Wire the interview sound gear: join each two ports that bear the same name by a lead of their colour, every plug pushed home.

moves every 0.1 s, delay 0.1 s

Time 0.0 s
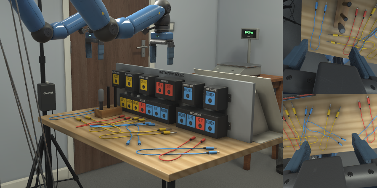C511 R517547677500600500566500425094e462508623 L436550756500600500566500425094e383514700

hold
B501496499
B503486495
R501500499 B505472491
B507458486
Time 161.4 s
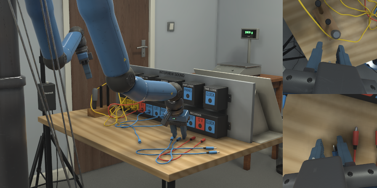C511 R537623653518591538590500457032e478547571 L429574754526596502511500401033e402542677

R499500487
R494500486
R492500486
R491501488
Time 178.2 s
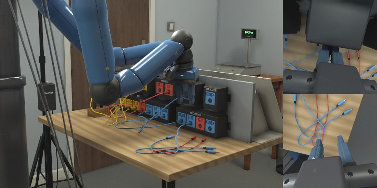C511 R536574599511597523589501455033e467553550 L544584678527594522563500422010e451534646

L499500499
hold
hold
hold
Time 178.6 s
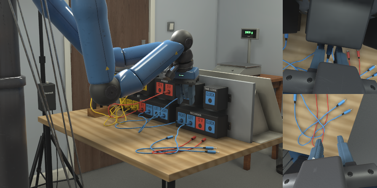C511 R536574599511597523589501455033e467553550 L544584678527594522563500422024e450534646

L500498500
L497488498
L492478493500500500503
L485482483501500499500
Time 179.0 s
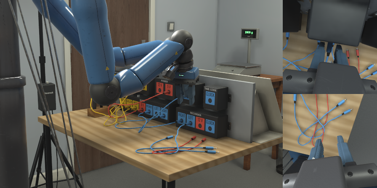C511 R536574599511597523589501455033e467553550 L543580677527594521563500422024e450534646

L478493473502499498500
L474503466503499497500
L472510462504499496500
L472516462503498496500
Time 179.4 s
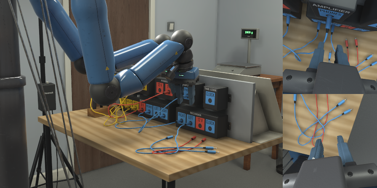C511 R536574599511597523589501455033e467553550 L533578665530592525564500423027e440542640

L474522465503498496500
L479531471503499497500
L483540477502499498500
L489546486
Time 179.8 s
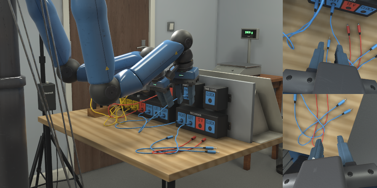C511 R536574599511597523589501455033e467553550 L523590650534589530565500424027e425549633

L495547493500500499500
L498539497
L499528499
L500514500
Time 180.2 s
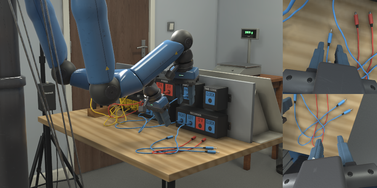C511 R536574599511597523589501455033e467553550 L520608647535588531566500425027e420551632

hold
hold
hold
hold
L504508504
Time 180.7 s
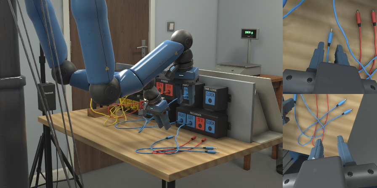C511 R536574599511597523589501455033e467553550 L520610647535588531566500425027e420551632

L509516507
L511521509501500500500
L511522509
L506518506
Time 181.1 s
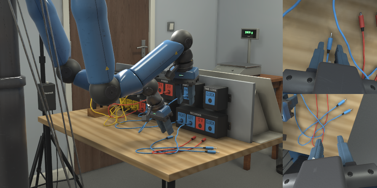C511 R536574599511597523589501455033e467553550 L524618651535588531566500425027e424549632

L502512502
L500507500
hold
hold
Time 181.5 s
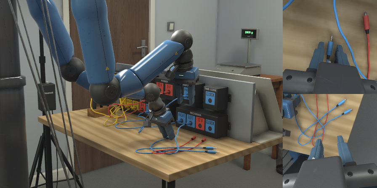C511 R536574599511597523589501455033e467553550 L525623652535588531566500425027e428548633

L500500500500500500473
hold
hold
hold
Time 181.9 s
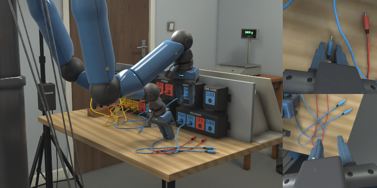C511 R536574599511597523589501455033e467553550 L525623651536588531566500425016e428548633

L499500500
hold
hold
hold
L500487500
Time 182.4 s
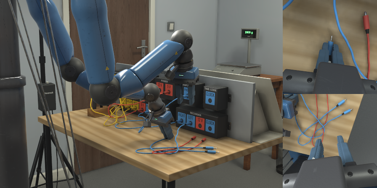C511 R536574599511597523589501455033e467553550 L525623651535588531566500425010e428548633

L498473500
L488465500
L474466500500501500500
L462473500500502500500
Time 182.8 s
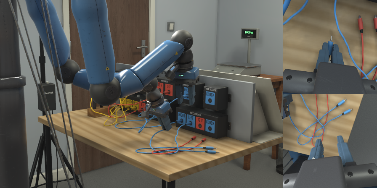C511 R536574599511597523589501455033e467553550 L522611651536588531565500424010e423550633

L453480502
L450485508500501501500
L451488516500502501500
L456493527
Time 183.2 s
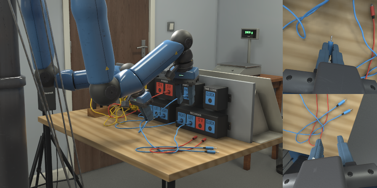C511 R536574599511597523589501455033e467553550 L502602654536588530563500423010e403554633

L462498536
L468501542
L474503545
L483504549
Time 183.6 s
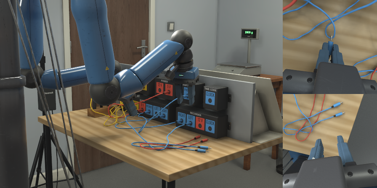C511 R536574599511597523589501455033e467553550 L486602670536589529563500422010e388554631

L494505551
L509505550
L522505547
L529506544
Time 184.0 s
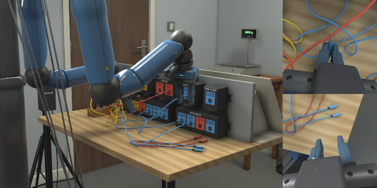C511 R536574599511597523589501455033e467553550 L486604692536588529563500422010e394554632

L532508541
L532514536
L530520531
L525517523
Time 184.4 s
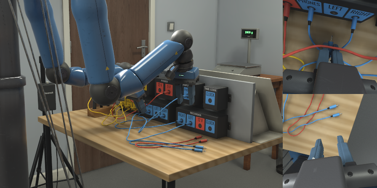C511 R536574599511597523589501455033e467553550 L499610709536589529563500422010e411552644

L518509515
L510504507
hold
hold
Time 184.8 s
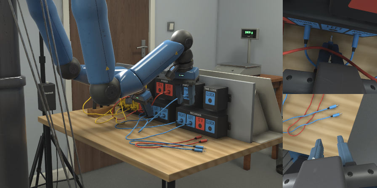C511 R536574599511597523589501455033e467553550 L506614715536589530563501422010e421548651

hold
hold
hold
hold
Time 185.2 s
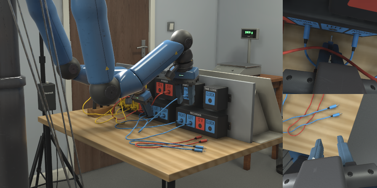C511 R536574599511597523589501455033e467553550 L506613715536588530563500422010e421548651

hold
L500499500
hold
L504500503500500499500
L508501506501500498500
L509500507
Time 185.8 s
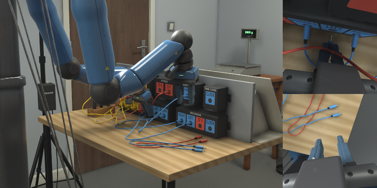C511 R536574599511597523589501455033e467553550 L506614715537588530563500422010e421548652

L508499507
L506500506
L507500505
L508500506501500499500
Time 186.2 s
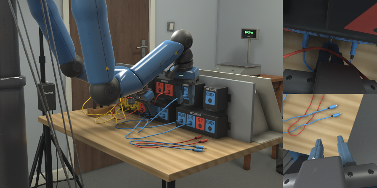C511 R536574599511597523589501455033e467553550 L510614718537588530563500422010e424546654

L509499507
L510498509
L512497510
L511497509502500497500
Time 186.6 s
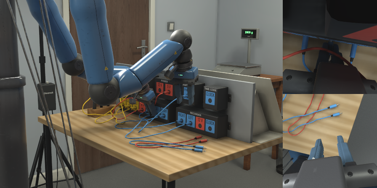C511 R535574599511597523589500455033e467553550 L511614719537588530563500422010e427545656

L510498508
L506498505
L501499501501500498500
L500500500
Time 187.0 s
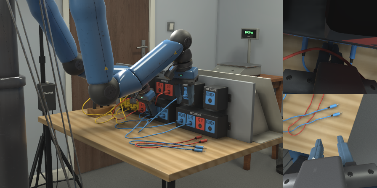C511 R535574599511597523589500455033e467553550 L511614719537588530563500422010e427545656

hold
L501500500
hold
L501500500500500500514
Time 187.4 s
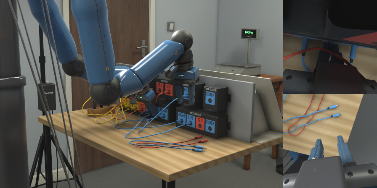C511 R536574599511597523589501455033e467553550 L511614719538587530563500422010e426546655

hold
hold
hold
hold
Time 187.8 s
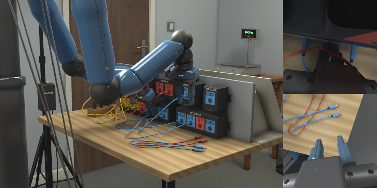C511 R536574599511597523589501455033e467553550 L511614719538587531563500422012e426546655

hold
hold
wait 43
R500501501500500499497 L499498500
R503508510502502498500 L496490497
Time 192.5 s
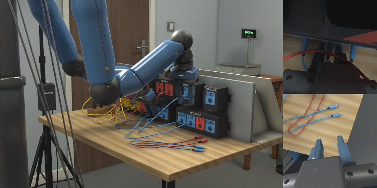C511 R536574599511597523589500455033e467553550 L511614719538587530563500422024e426546655

R506516521505505497500 L491481493
R508524531508508496496 L485473488
R510530538509510495500 L481468485
R511533542509511494500 L477465482500501500500
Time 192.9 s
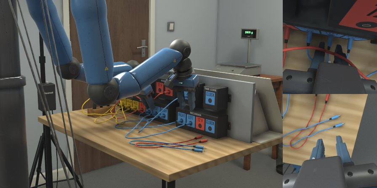C511 R539583610518594530585500447029e465553550 L506604715538587531563500422024e420548651

R512533542510511493500 L474465481
R512532542510511492500 L470467485499503501500
R512532542509511492500 L466470490498506503500
R512532542509510492500 L462478499497510504500
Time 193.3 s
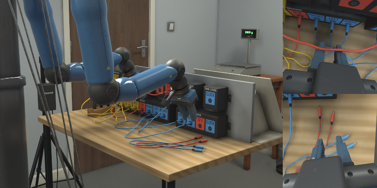C511 R544597628533587537575500434029e465553552 L494589708538588529560500420024e410552644

R512531540508510491500 L459486508497514505500
R509526533507509493500 L461494515497515506500
R506518525505506495500 L463499518497515506500
R504509513503503497500 L464502518497516507500
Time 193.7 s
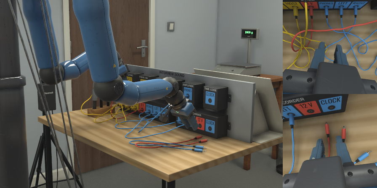C511 R549610644547578541565500424029e469552559 L477584712536592517543500410024e405553644

R502503504 L463504517498516507506
L461506515498515507500
L460509512499514507510
L466509509499511505500
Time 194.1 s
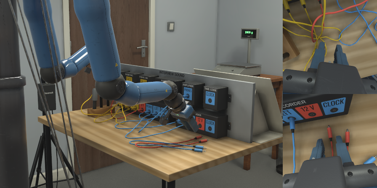C511 R549612646549577541564501423029e470551561 L460586719530595506520500402030e405552649

L475509505499508503500
L487506501500504502500
L496502500
hold
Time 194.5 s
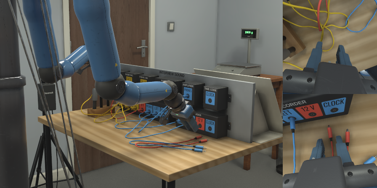C511 R549611646549577541564500423029e470551561 L451589721526596502510500401034e403552649

L500499500
hold
hold
R505506505
R511513510
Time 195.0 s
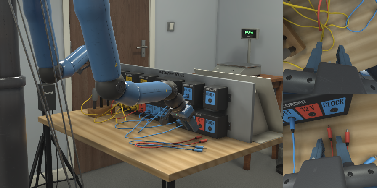C511 R549611646549577541564500423029e470551561 L451589721526596503511500401034e403552649

R515517512500500499500
R515519512
R509517508
R503512503
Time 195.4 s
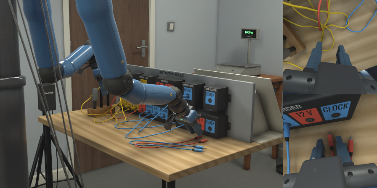C511 R555619651550576541564500423029e477548569 L451589721526596503511500401034e403552649

R499506499
R499502499
hold
R500500500499500500471
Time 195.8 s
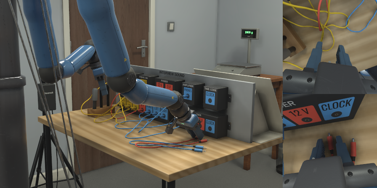C511 R556622651550576541564500423029e479547571 L451589721526596503511500401034e403552649

hold
hold
hold
hold
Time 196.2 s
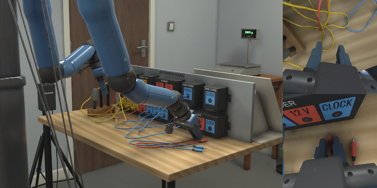C511 R556622652550576541564499423011e479547571 L451589721526596503511500401034e403552649

hold
hold
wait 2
R500487500
R499474500
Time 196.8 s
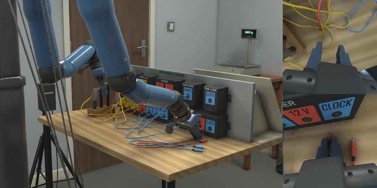C511 R556622651550576541564499423010e479547571 L451589721526596503511500401034e403552649

R490466499500499500500
R479464497500498500500
R467468496500497500500
R458474496500496500500
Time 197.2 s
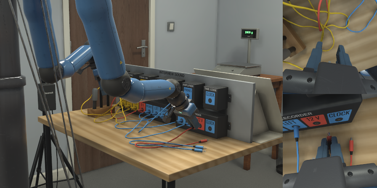C511 R551609651549577541565499424010e473550565 L452589721526596503511500401034e403552649

R454478495500496500500
R453479495500496500500
R453478498500496500500
R454478502500496500500
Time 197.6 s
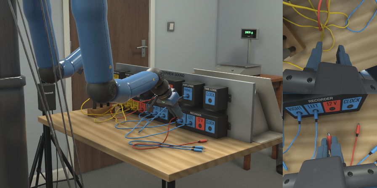C511 R532598649547577544569499428010e463553555 L451589721526596503511500401034e403552649

R457478511500497501500
R460478521500498501500
R465479531500498500500
R470481537
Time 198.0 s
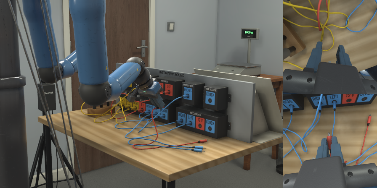C511 R513588653545577546572499431010e459554552 L451589721526596503511500401034e403552649

R473482540
R474482541
R475482541
R477485541
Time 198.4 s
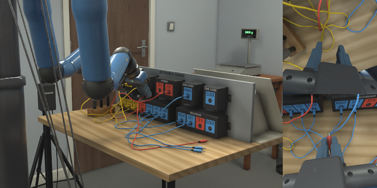C511 R501580670545577546573499431010e460551566 L451589721526596503511500401034e403552649

R489496543501503500500
R502508545501507500500
R512514545500508501500
R519514544500507501500
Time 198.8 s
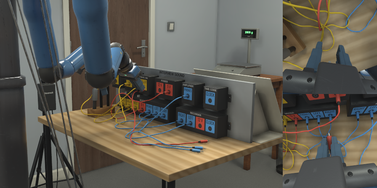C511 R496578689547576544569499427010e460544585 L451589721526596503511500401034e403552649

R524510540500505500500
R527506534501503500500
R524502525
R520500515
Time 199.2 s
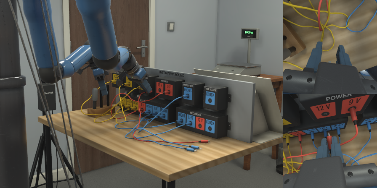C511 R505583707550577540563499422010e465530605 L451589721526596503511500401034e403552649

R511500507500500500500
hold
hold
hold
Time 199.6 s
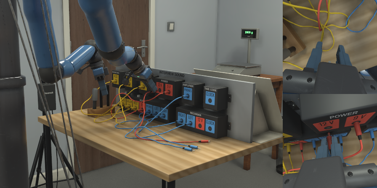C511 R511583711550577540562500422010e468524610 L451589721526596503511500401034e403552649

R505500502
R509500505501499500500
R509499507
R507499506
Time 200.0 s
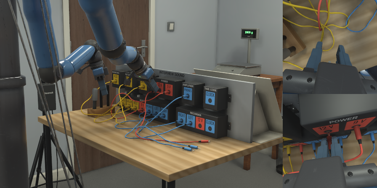C511 R513583713550576541563500422010e469523611 L451589721526596503511500401034e403552649

R506499505
R507499505501500499500
R509499506
R510498508
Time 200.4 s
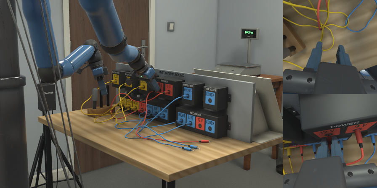C511 R514583714550576541563500423010e470519614 L451589721526596503511500401034e403552649

R511498509
R511498508502500498500
R512498509
R511498508503500497500
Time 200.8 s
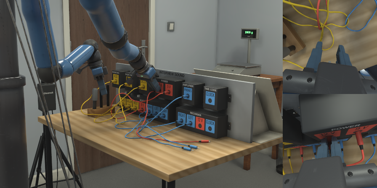C511 R515583715550577540563500422010e471515617 L451589720527596503511500401034e403552649

R506499504503500498500
R501499500502500499500
R500500499
hold
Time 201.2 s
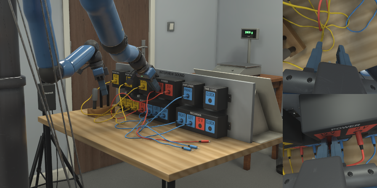C511 R515583715550576541563500422010e470519615 L452589721526596503511500401034e403552649

hold
hold
R501500500499500500500
R502500501499500501500
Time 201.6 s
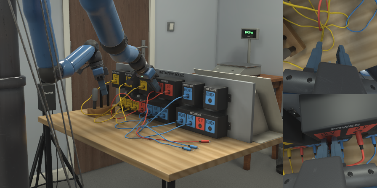C511 R515583715550576541563500422010e470519614 L451589721526596503511500401034e403552649

R504499502
R506499504
R507499506
R509498507
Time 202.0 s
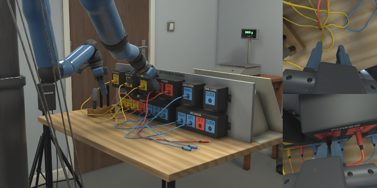C511 R515583715549577540563500422010e471517616 L451589720526596503511500401034e403552649

R512498509
R513498510502500498500
R514497510
R512498509504500497500
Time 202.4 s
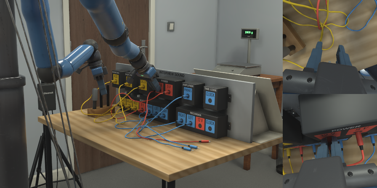C511 R515583715549578538563499422010e472512619 L450589720527596503511500401034e403552649

R506499504503500498500
R500500499502500499500
R498500498
hold
